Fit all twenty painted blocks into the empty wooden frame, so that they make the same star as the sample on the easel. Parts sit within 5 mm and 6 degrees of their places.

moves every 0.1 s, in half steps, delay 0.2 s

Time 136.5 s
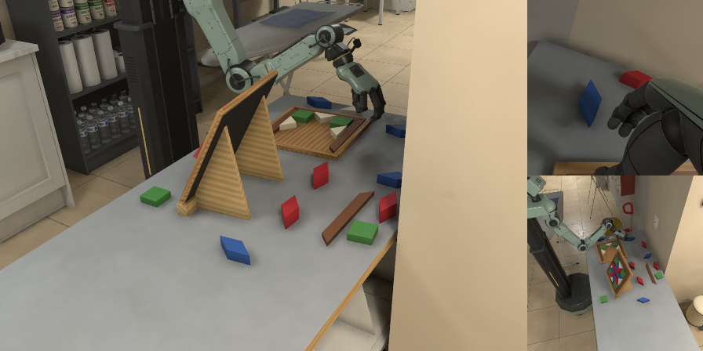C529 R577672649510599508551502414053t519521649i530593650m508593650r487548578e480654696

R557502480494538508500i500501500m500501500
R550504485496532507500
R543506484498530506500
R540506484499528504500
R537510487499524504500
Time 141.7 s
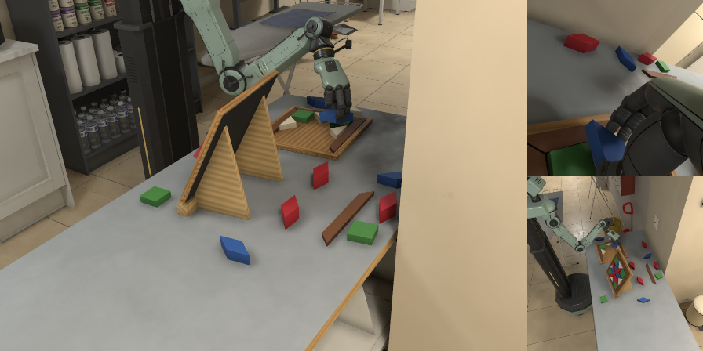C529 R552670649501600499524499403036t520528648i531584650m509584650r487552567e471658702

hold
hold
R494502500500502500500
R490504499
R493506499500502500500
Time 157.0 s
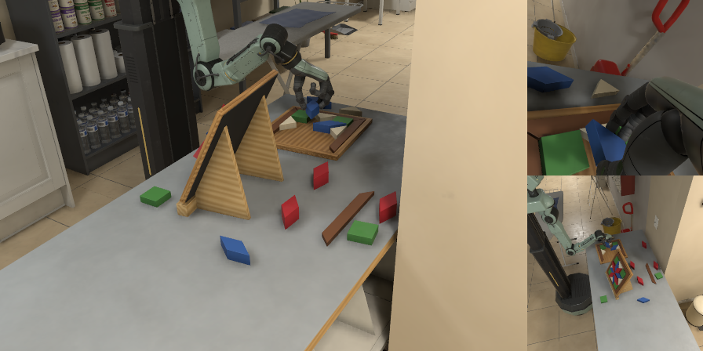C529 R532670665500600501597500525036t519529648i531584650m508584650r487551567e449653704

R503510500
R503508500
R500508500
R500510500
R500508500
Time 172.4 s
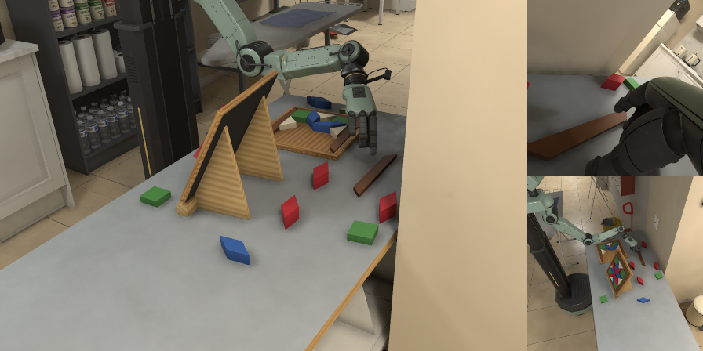C529 R564673596499598481496481402080t528511653i531627649m507592647r487546576e489635682

hold
Rt499497499
R501498496500492500500t499507501i500494501m500494500
R503490487503478500500t499511501i500491501m500489500
R504486477507464501500t500513501i500489501m500489500
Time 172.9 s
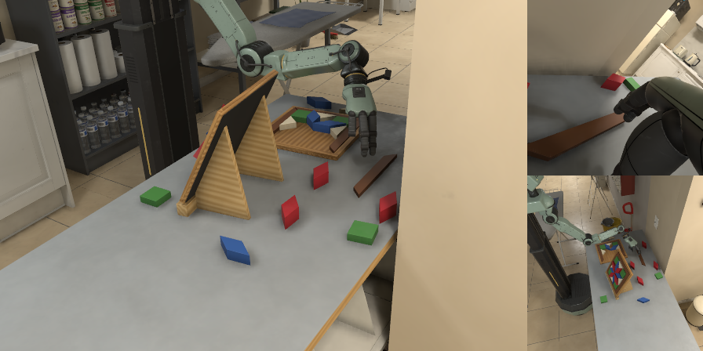C529 R564673596499598481497481402115t520487647i531625649m508625650r487548580e489635682

R504486467512450502500t500511500i500490500m500490500
R505490463512442502500t500511500i500490500m500490500
R507494461512442502500t500511500i500490500m500489500
R508500462510442503500t500511500i500490500m500489500
R508508462509442505500t500511500i500490500m500489500
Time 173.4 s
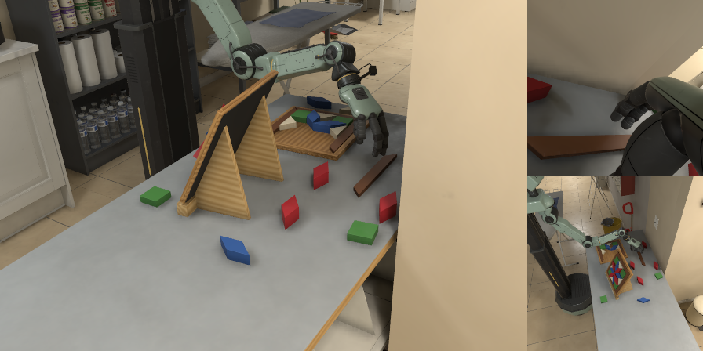C529 R566670588503599490539489408082t520506649i530608650m508607650r487548580e485635676

R510516464509442505500t500510500i500490500m500489500
R507530470507450504500t500510500i500490500m500489500
R504544474506462502500i500495500m500495500
R502540486503478503500t500502500i500495500m500496500
R500518494500492500500t500498500i500498500
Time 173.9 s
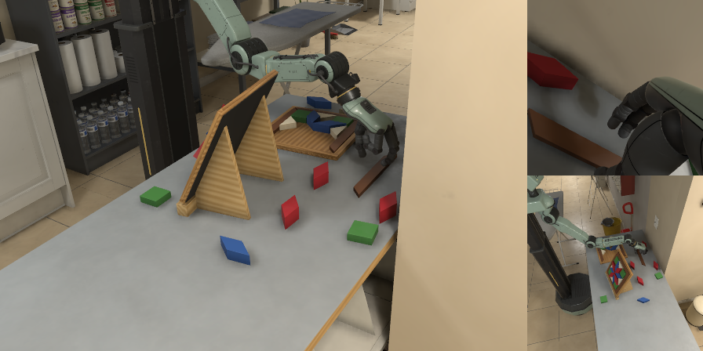C529 R568676579500600499579499439050t520522649i530593650m508590650r487548580e485627661

Rt500502499i500496499m500496499r500500499
Rt500501500m500499500
Rm500499500
R502502501t500504500i500497500m500498500r500500499
Rt500501500i500501501m500500499r500500501
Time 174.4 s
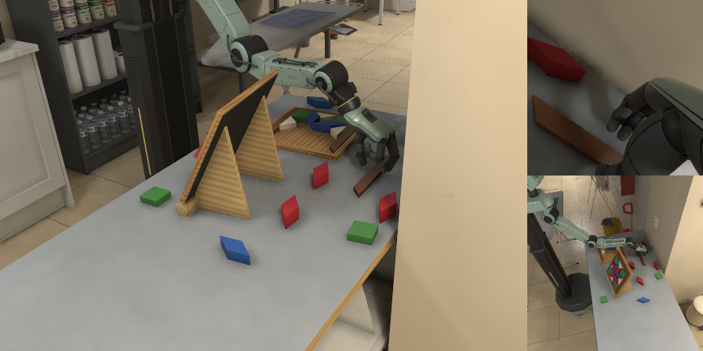C529 R568679578500600500583500444044t520524648i530588649m508587650r487548579e485624657

R503502503i500501501m500501500
hold
hold
hold
R501516498
R500530500
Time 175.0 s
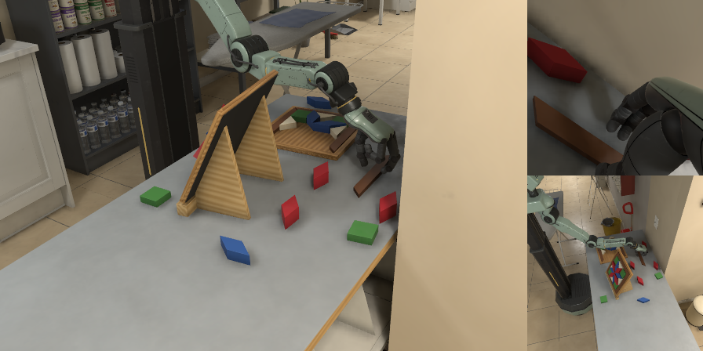C529 R569680578500600500583500444043t520525649i530588650m508587650r487548580e485624657

R500526500
R498514499
hold
hold
Rt500499500i500499499
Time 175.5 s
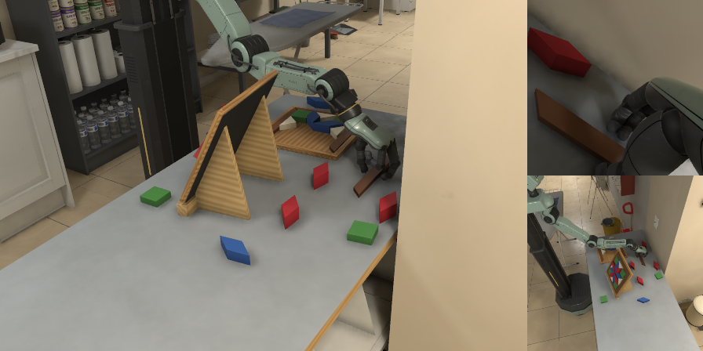C529 R569685578500600500583500444043t520525649i530588650m508587650r487548580e486623657

hold
Rt500501500i500497499m500498500
Rt500504500i500496500m500495500
hold
Rt500504500i500497500m500495500
Rt499504500i500496500m500495500
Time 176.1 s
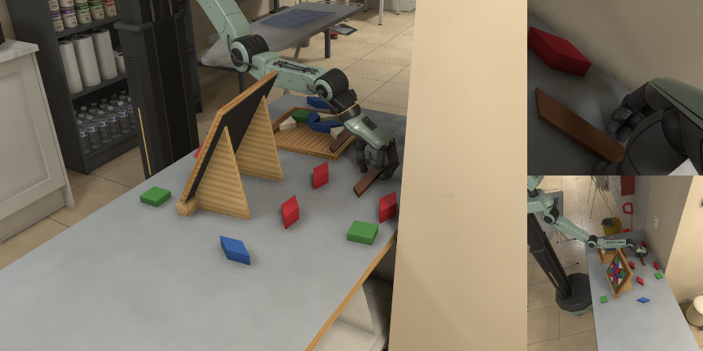C529 R568685578500600500583500444039t520526649i530585650m508584650r487548580e486623657

Rt499504500m500495500
Rt499505500i500496500m500495500
Rt500505500i500496500m500495500
Rt500505500m500495500
Rt500501500i500496501m500500499
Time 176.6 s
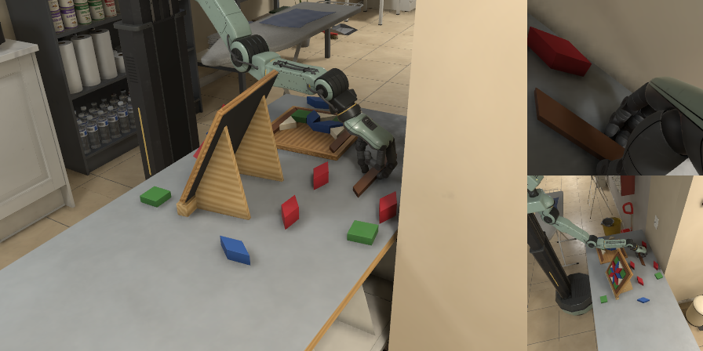C529 R568684578500600500583500444029t519530649i530579650m508577650r487548580e486623657

Ri500496500m500500499
Ri500495500
Rt500506499i500498499m500498500r500500499
Rt501513498i500496499m500495499r500500497
Rt501518496i499494498m500493498r500500496
R502504501t501519495i499493497m499493497
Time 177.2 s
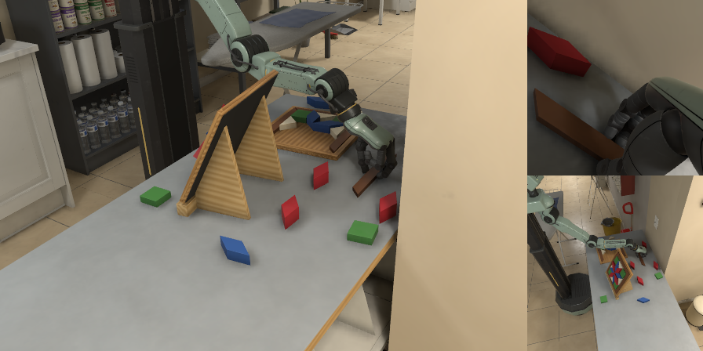C529 R569684578500600500583500444026t519530649i531575650m508576650r487548580e486623657

R502500501i499491497m499492497r500500496
R499478502500502500500
R495456506500506500500t502517496r500500497
R482452519498516499500r500500497
R467462530498524499500
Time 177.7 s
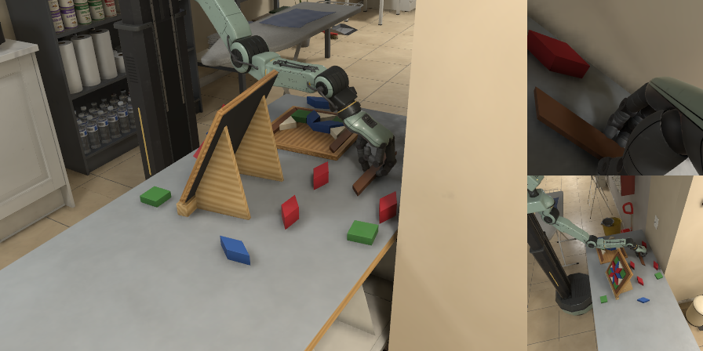C529 R568681578500600500582500443024t519532649i531575650m508576650r487549574e485624657

R463466534500530497500r500501497
R456472539497536497500
R447478550496544499500r499501497
R438480558497552497500
R431484562496558499500
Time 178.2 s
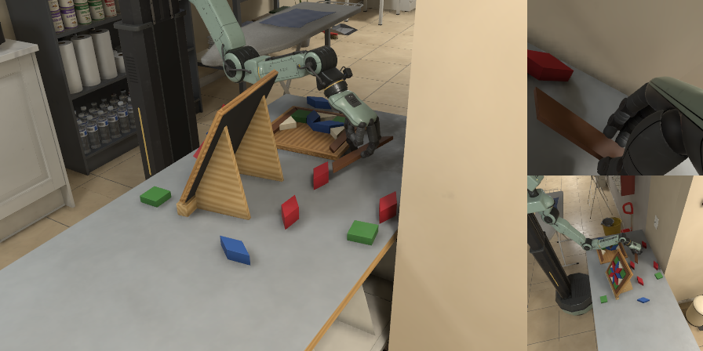C529 R559671588502600497563496423024t519532649i531575650m508575650r487549570e479635669

R425490567494562500500r500502499
R426496571494564500500
R425502570496564502500
R426506568495564503500
R427512567495564503500
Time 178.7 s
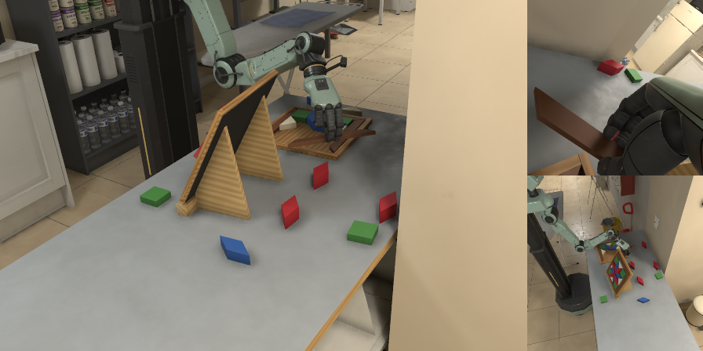C529 R539668606502599490511490401024t519532649i531575650m508575650r486552568e469647689

R430520567496562505500
R440528559496554505500
R457534542496540505500
R472536526499524504500
R487522512502512504500
